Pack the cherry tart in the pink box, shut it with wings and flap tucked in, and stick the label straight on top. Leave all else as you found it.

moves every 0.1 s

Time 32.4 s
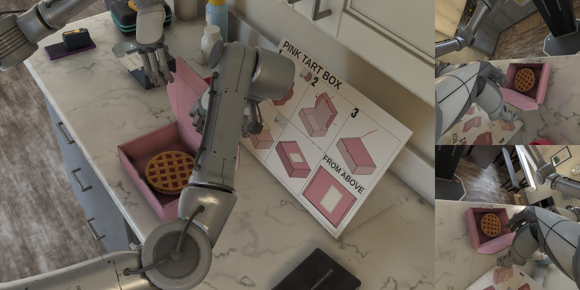C545 R505685442516595527405507532074t511506634i525596636m506596635r489597631e486663351 L468684496532595505505493600073t511494634i525404636m506404635r489403631e381663490

hold
hold
R499503501t500503500i500497500m500497500r500496500 L500504498t501497500i500503500m500503500r500504500
R499508504501499499500t501504500i500495500m500495500r500495500 L502509498500501500500t501495500i500504500m500505500r500505500
R499513506501498499500t501504500m500495500r500495500 L505514498500503500500i500504500m500505500r500505500
R500515506500497499500t501504500i500495500m500495500r500495500 L506516498501504500500t501496500i500504500m500505500r500505500
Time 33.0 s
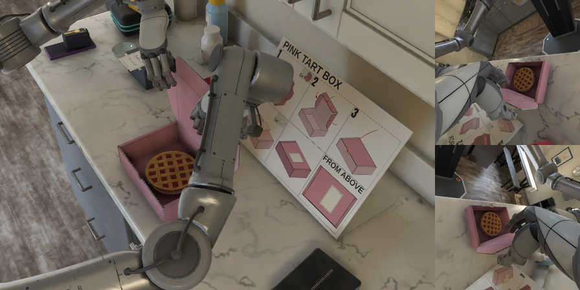C545 R505689445516595528405507530065t512510634i525591635m506591635r489591631e486665352 L470689496532595504508493599064t512489634i525408636m506409635r489409631e383664489

R501516506500496498500t501504500i500495500m500495500r500495500 L506517498502505501500t501496500i500504500m500505500r500505500
R500515505500496498500t501504500i500495500m500495500r500495500 L505516499502504501500t501496500i500505500m500505500r500505500
R499509503501502500500t501504500i500495500m500495500r500495500e500503505 L503510498500498500500t501496500i500505500m500505500r500505500
R498503501501508502500t501504500i500495500m500495500r500495500 L500503497498492499500t501496500i500505500m500505500r500505500
R497499499501509502500t501504500i500495500m500495500r500495500 L496499498497491499500t501496500i500505500m500505500r500505500
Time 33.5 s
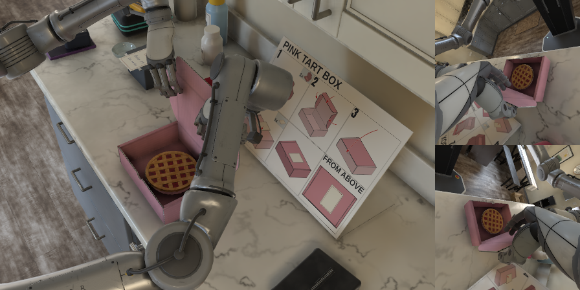C545 R506694447517595528406507533051t513516634i525583636m506583635r489584631e486668353 L473694495531595505505493600050t513483634i525416636m506418635r489417631e385667487

R496498497501507501500t501504500i500495500m500495500r500495500 L495498499498494499500t501496500i500505500m500505500r500505500
R496498496500507501500t501504500i500495500m500495500r500495500 L494499498499494500500t501496500i500505500m500505500r500505500
R496499496500508501500t500499500i500495500m500495500r499500500 L494499496499492501500t500502500i500505500m500505500r500505500e490505507
R494499496500510502500i500495500m500495500 L493499495499490501500i500505500m500505500r500499500e488506509
R493498496500511502500i500495500m500495500 L493499495499488500500i500506500m500505500e487508511
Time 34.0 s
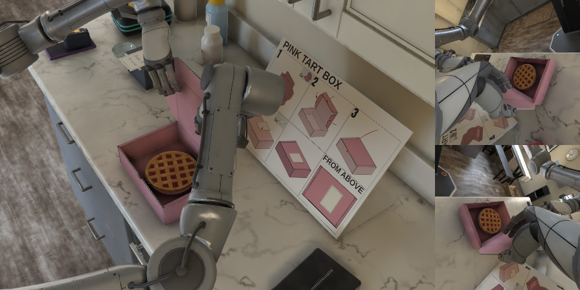C545 R504694445518595525411505545042t513517634i525576636m506575635r489583631e488669347 L470694494530595507493495600043t513483634i525423636m506425635r489421632e379671493

R493498497501512501500i500495500m500495500 L494498495499488500500i500506500m500505500r500499500e487507509
R493498499501512501500i500495500m500495500r500499500 L496498494498488500500i500506500m500505500
R493499500501513502500t500501500i500495500m500495500 L497499493498487500500i500506500m500505500
R493497501501513502500i500494500m500495500r499500500 L498498493498486499500i500506500m500505500
R492498501501513501500i500494500m500495500r499500500 L498498492498487499500i500506500m500505500
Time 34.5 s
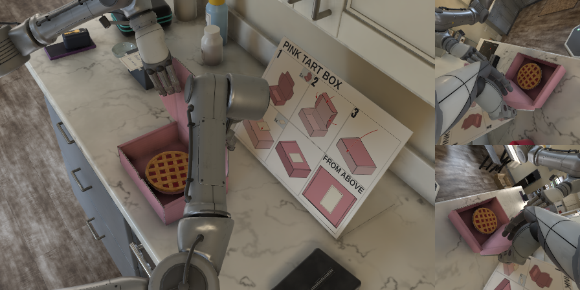C545 R501694445521595522422503563036t513515634i525567636m506567635r490583631e489670341 L469694492527596511471497596036t513486634i525433636m506433635r490420631e371674498

R492498501501513501500i500494500m500495500 L498498493499487499500i500506500m500505500
R492498502501513501500i500494500m500495500 L499498492499487500500i500506500m500505500
R493499503501512501500i500494500m500495500e500499496 L500499492499487500500i500506500m500505500
R494498504501512501500i500494500m500495500e500497498 L501498492499488499500i500506500m500505500
R494498504501511500500i500495500m500495500 L501498493499489499500m500505500
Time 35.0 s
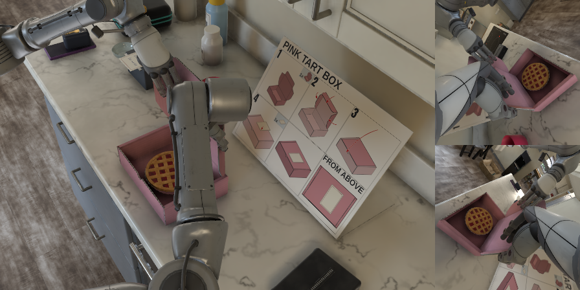C545 R498694447524596517439501580028t513514634i525557636m506558635r490581631e490669337 L469694489524596516449499586028t512487634i525443636m506442636r490422631e367677500

R494497503502508500500t501506500i500498499m501500500r499500500 L501497494499492499500t501492500i500502499m500500499r499500500
Rt501511499i499497498m500500499r499500500 L500499496499496499500t501487499i499503498m500500499r499501500
R498499500501502500500t501515498i499495497m500500498r499499500 Lt502483498i499504497m500500498r499501500
R500499499t501515498i500498498m500498499 L499499500t501485498
Rt501513498i500502499 L498499500t501486498i500504499m500503499
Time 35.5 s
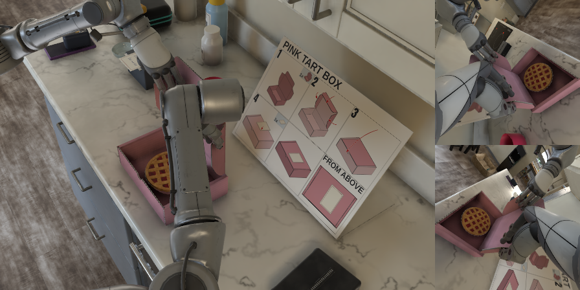C545 R497694447525595517444500583014t514522634i523546633m506557634r489580631e490669336 L470694488524596516444500583015t514478634i524448633m506443633r489423631e366677501

Rt501513498i501500500m500495500 Lt501489498m500503500r500501500
Rt501512499i500499500 Lt500491498i500503500m500503500
Rt500510499 Lt500491499i499503500m500503500
Rt500510499i499497499m500497500r500499500 Lt500492499r500501500
Rt501510498m500496500 Lt500491499i499503499m500503500
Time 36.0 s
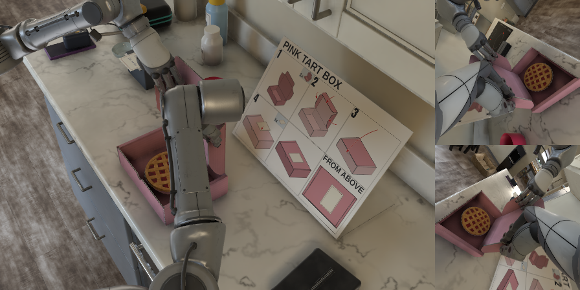C545 R498693447525595517444500583002t515530634i523545632m506551634r489579631e490669336 L469694488524596516444500583005t515471633i523453633m506448633r489424631e365678501

Rt501510498m500496500r500499500 Lt500491498i500503499m500503500r500501500
Rt500510498r500499500 Lt500491498m500503500
Rt500509498 Lt500491498m500503500r500501500
Rt500509498i500498499r500499500 Lt500491498
Rt500509498 Lt501490498
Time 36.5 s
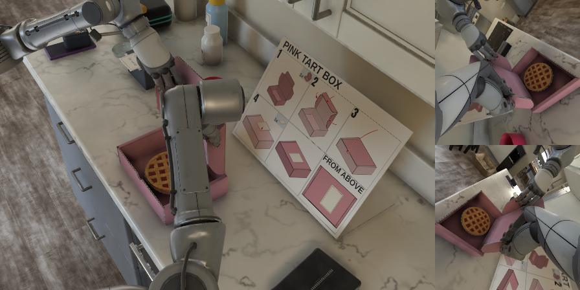C545 R498693447525595517445500583000t515531634i523546633m507549635r489578631e490669336 L469694488524596516444500583000t515470633i524454633m506452634r489425631e365678501

R496499499500500499500t500509498r500499500 L498499497501500499500t501490498r500501500
R494500498502500497500t501510498 L496499495502500497500t501490498
R489502496504499494500t501510498r500499500 L493501491504500494500t501491498
R484504493506499491500t501510498 L488504487507500490500t500491498r500501500
R480508490508500487500t501509498r500499500 L484507484509500487500t501491498
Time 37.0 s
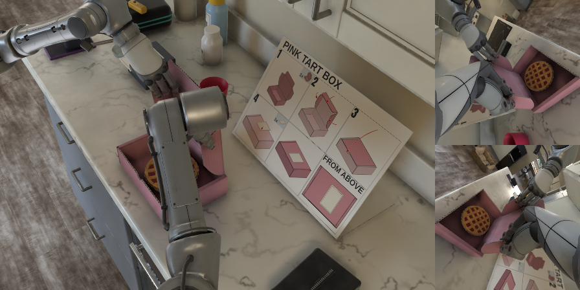C545 R494695446532592522444500583000t515531634i524546633m506548634r489577631e490671331 L467695485531592522443500582000t515469634i524454633m506452634r489426631e360681503

R479510488510500485500t501509497 L481509484510501485500t501491498i499502499
R479513487511499484500t501509498r500499500 L480513485510501485500t501490498r500501500
R480516487511499484500t501509498 L481515486510501484500t501490498
R481517488511499484500t501509498 L482517487511501484500t501491498
R482519489510499484500t501509498r500499500 L483519488511501484500t501491498r500501500
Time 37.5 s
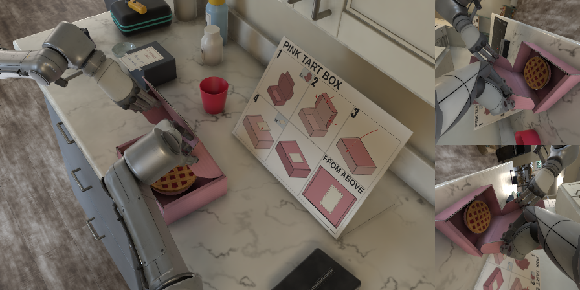C545 R486700440556574537445500583000t515531634i524546633m506548634r489576631e490681318 L459700479555575537444500583000t515469634i523453633m506452634r489428631e343694507

R483521490510500484500t501509498 L484520489511500484500t501491498
R484522491511500484500t501509498 L485522489511500484500t501491498
R486523492511500484500r500499500 L487523490511501484500t501491498
R488524492511500483500 L489524491511501484500t501491498r500501500
R490525493511500483500 L490525492511500484500t501491498
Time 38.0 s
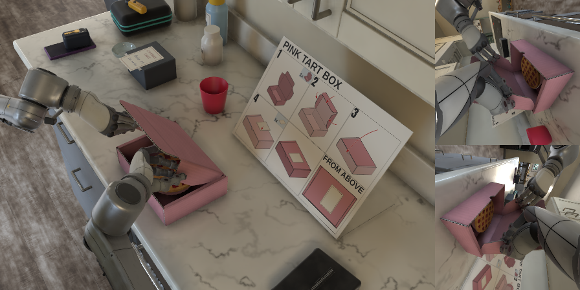C545 R478711435574545550444499583000t515531634i524546633m506548634r489574631e486704312 L451710474574545549444501583000t515469634i523453633m506452634r489429631e329716503

R491526494510500483500 L491526493511500484500t501491498
R492524495509500485500r500499500 L492524495511500486500t501491498
R495520496508500487500 L494521497509500488500t501491498r500501500
R497515497506500490500 L496515498507500491500t501491498
R498510498504500494500 L498510499505500494500t501491498
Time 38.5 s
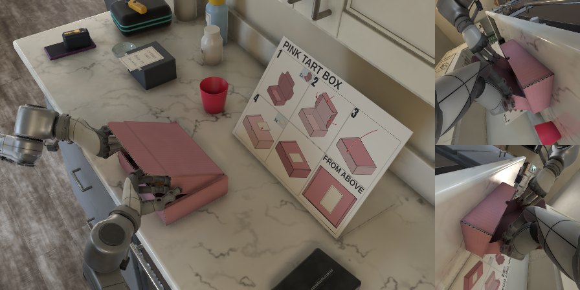C545 R476719433581521555444499583000t515531634i524546633m506548634r489573631e476726306 L448719472581522554444500583000t515468634i524453633m506452634r489430631e318737491

R499504499502500497500i498497499 L499505500t501491498
Rr500499500 Lt501491498
Lt501491498
Rt502510498 Lt501491498
Lt501492498
Lt500496499i500502499
L499500500t500501500i500499500m500499500
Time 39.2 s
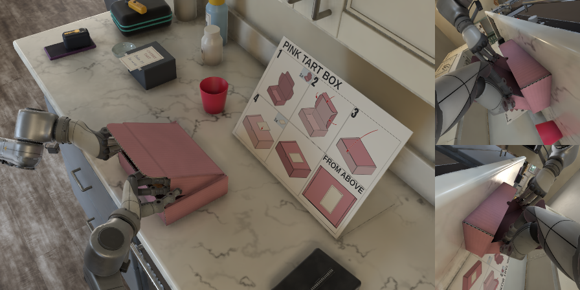C545 R476720433581519555444499583000t515531634i523546633m506548634r489572631e474729305 L448720472582520554445500583000t515468634i524453633m506452634r489430631e317739489

L499500499r500499500
L498499499m500499500
L497499498500499500500t500500499i500499501m500499500r500498500
L495498498t500501500i500498501m500498500r500498500
L489496495t499504500i500494500m500494500r500494500
